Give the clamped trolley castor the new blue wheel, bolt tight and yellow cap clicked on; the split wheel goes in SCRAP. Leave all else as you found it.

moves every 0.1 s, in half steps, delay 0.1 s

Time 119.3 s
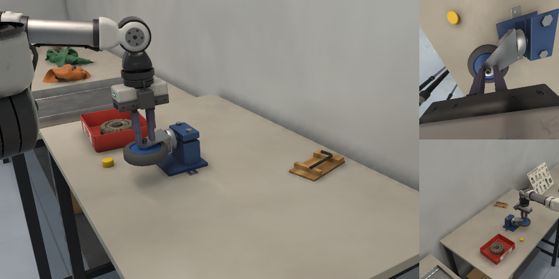C522 R461594477500600500583500555019e375526447

R500500500500420500500
hold
hold
hold
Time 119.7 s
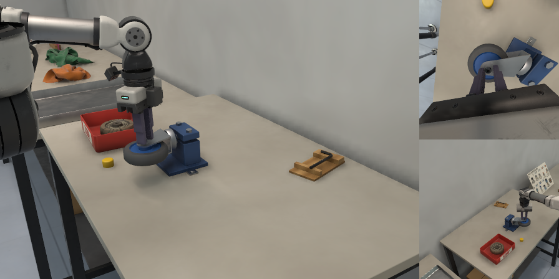C522 R461594477500600500540500592017e376524447

hold
hold
hold
R501500502502550499500
R501500502502600499500
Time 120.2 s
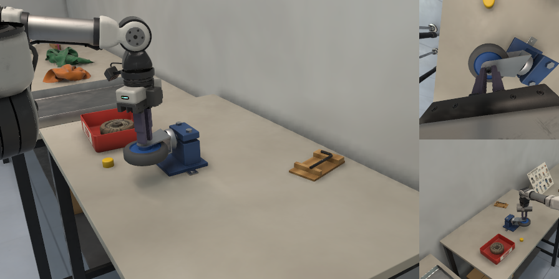C522 R461594477500600500541500591012e376524447

R502500503502628499500
R502500503502630499500
R503500505502630499500e495528503
R503500505502630499500
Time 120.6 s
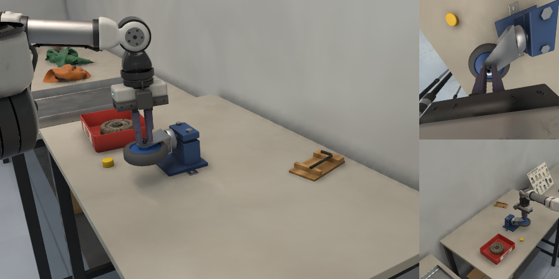C522 R461594476499600500596501529012e375527447

R503500505501630497500
R505500504501632497500
R506500506502632496500
R505500504503630498500
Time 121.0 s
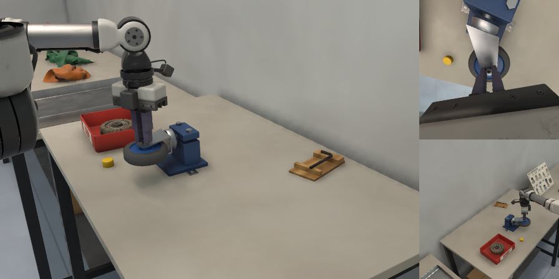C522 R461594477499600499582500443012e375531447

R505500504503630498500
R507500503502632499500
R505500501501632497500e498520501
R505500501501630497500
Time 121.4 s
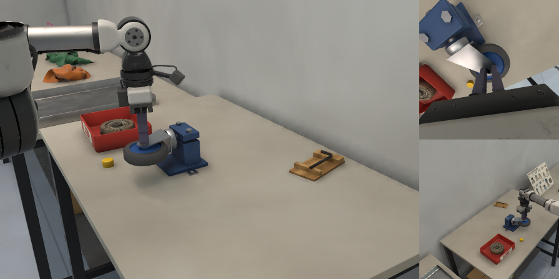C522 R461594477499600500507500400012e375533448

R505500501501630497500
R505500501502632499500
R505500501502632499500
R505500501502632499500e498518501
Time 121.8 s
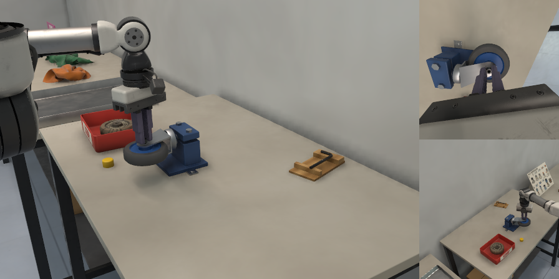C522 R461595477499600500427500432012e374536448

R505500501501630497500
R504500502501630497500
R504500502502630499500
R504500502502624499510
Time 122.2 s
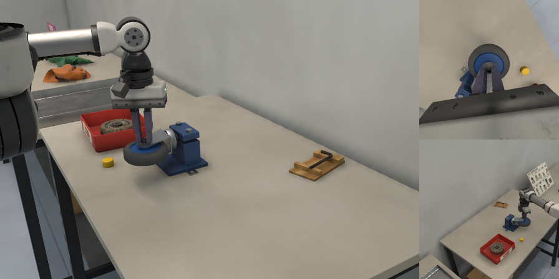C522 R461595477500600500401500515012e374539448

R504500502502582499507
R504500502502536499500
hold
R503500501500494500500
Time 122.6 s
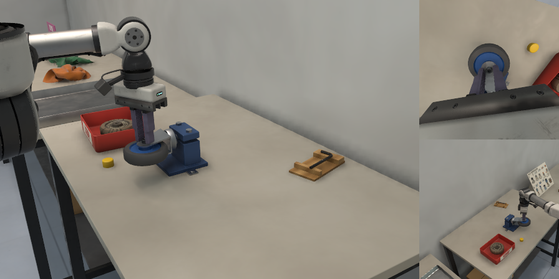C522 R461595477500600500419500558019e374540448

R500500500500450500500
R500500500500404500500
R500500500499378498500e496500498
R500500500499372498500
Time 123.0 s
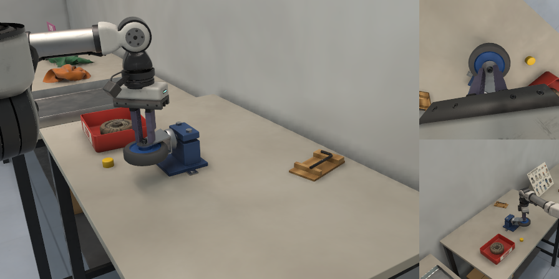C522 R461595477500600500402500519019e375539448

R499500498499372498500
R499500498498372501500
R500500500498372501500
R501500502500370500500
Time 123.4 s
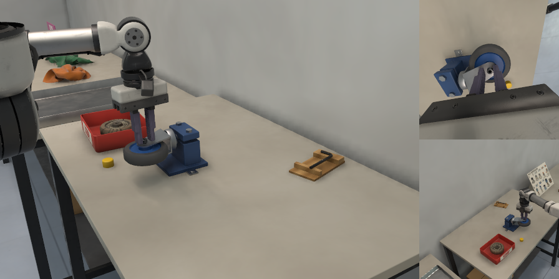C522 R461595477500600500424500435019e374538448

R500500500499370498500
R499500498499372498500e502494499
R500500500499372498500
R500500500500372500500
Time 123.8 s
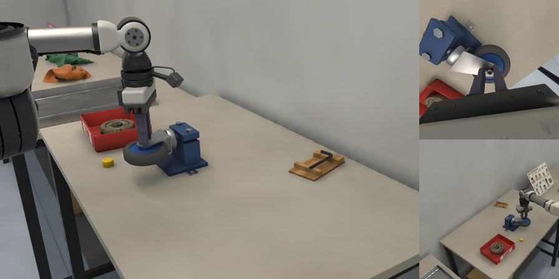C522 R461595477500600500503500400019e374535448

R500500500498372501500
R500500500498372501500
R500500500499372498500
R500500500500370500500e499490498
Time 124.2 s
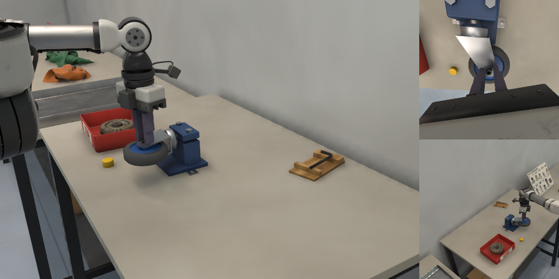C522 R461595477500600500580500440019e375532448

R500500500500370500500
R500500500500372500500
R500500500500372500500
R500500500497372499500
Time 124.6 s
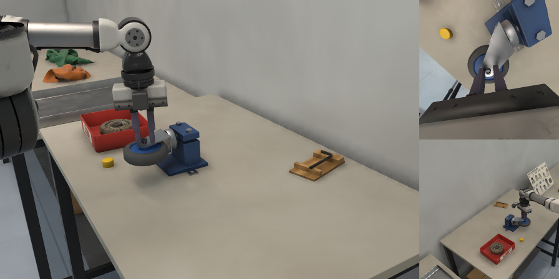C522 R461595477500600501597500525019e375529447

R502500499497372499500
R500500500500380500481
R500500500500420500500
hold
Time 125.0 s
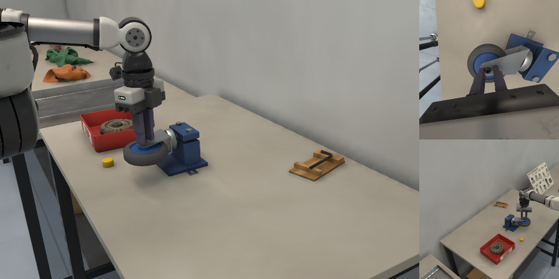C522 R461595477500600501545500589019e376525447

hold
R501500502
hold
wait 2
R501500502502550499500e499516503
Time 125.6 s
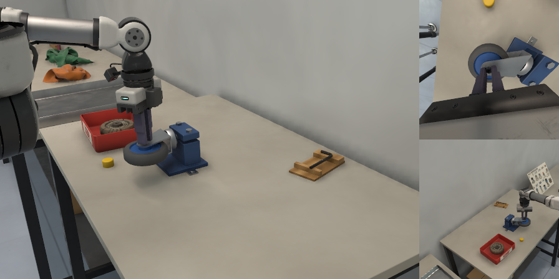C522 R461595477500600500540500592012e376524447

R502500503502600499500
R502500503502628499500
R502500503502630499500
R503500505502630499500
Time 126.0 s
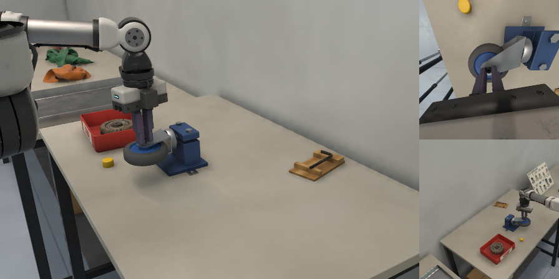C522 R461595476500600499581501559012e375527447

R503500505503630498500e499524503
R503500505503632498500
R504500507502632496500
R506500506501632497500
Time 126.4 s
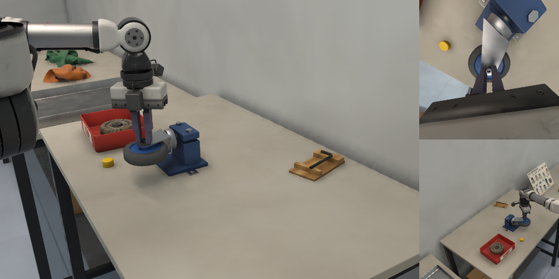C522 R461595476499600499597501474012e375531447

R506500506502630496500
R508500505503630498500
R508500505502632496500e502522503
R508500505501632497500e499522503
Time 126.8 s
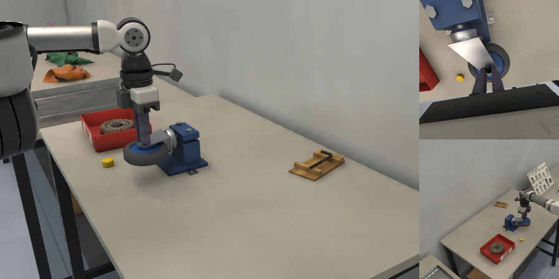C522 R460595477499600499540500408012e374533448

R507500503501632497500e498518501
R507500503502630496500
R508500502502630496500
R507500500501632497500
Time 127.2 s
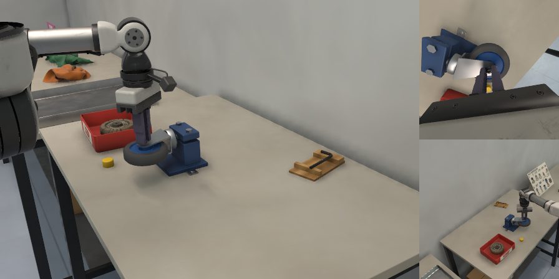C522 R460595477499600500453499412012e374536448

R507500500502632499500
R507500500501632497500
R504500500501632497500e500516500
R504500500502632499500
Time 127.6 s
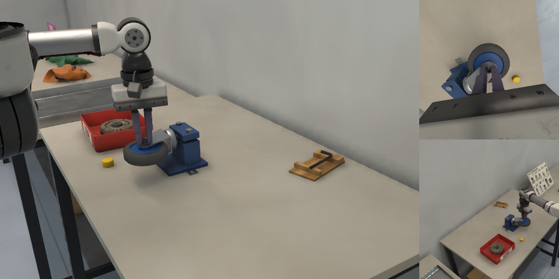C522 R461595477499600500402499481012e374538448

R504500500502622499510
R504500500500580500507
R503500501500536500500
hold
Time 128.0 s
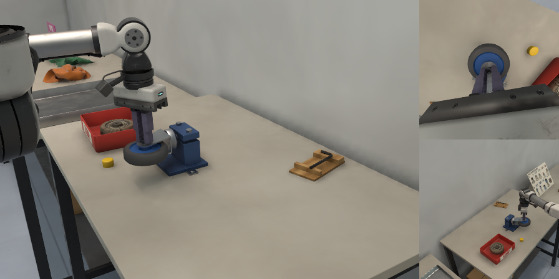C522 R461595477500600500417500555012e374540448

R500498500500494500500
R500498500499450498500
R500500500499404498500e496500498
R500500500500378500500
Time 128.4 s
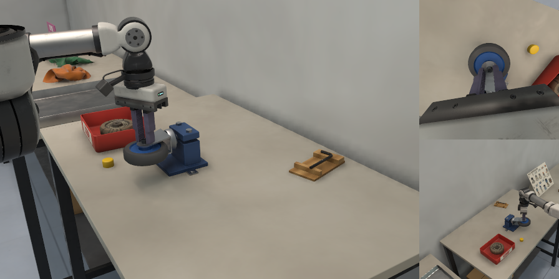C522 R461595477500600500412500548019e375540448

R500500500498372501500
R500500500498372501500
R500500500499372498500e496496498
R500500500500372500500
